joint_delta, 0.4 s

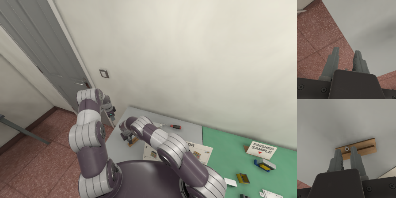R joints -52 66 24 55 0 35 10, 364 196 55, 0 0 -100, 66 -75 0, 19. L joints 20 43 26 74 0 37 -76, 494 352 171, 0 0 -100, -82 -57 0, 31. Torso joints 827. Base. Camera 24 8 905, 70 4 -71, 6 -100 0

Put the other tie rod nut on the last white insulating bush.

R500511498493501498498500 B500500500
